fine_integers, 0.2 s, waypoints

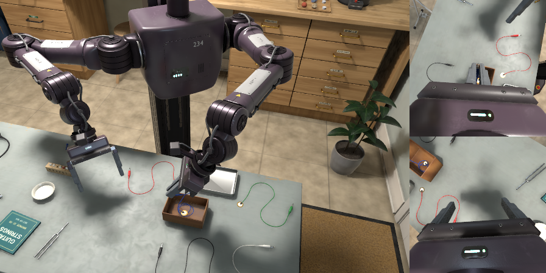R 353 -372 79, 54 7 -84, 7 -100 -4, 110. L 503 -203 118, -22 -55 -80, -89 45 -6, 7. Camera 1008 -346 823, -65 31 -69, 41 91 2
35286,-37172,7912,-29555,-817,-8641,11000,50316,-20335,11823,13342,-22120,5127,666

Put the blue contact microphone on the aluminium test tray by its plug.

35307,-37199,7903,-29564,-818,-8658,11000,50484,-20715,17267,14849,-21052,6137,36
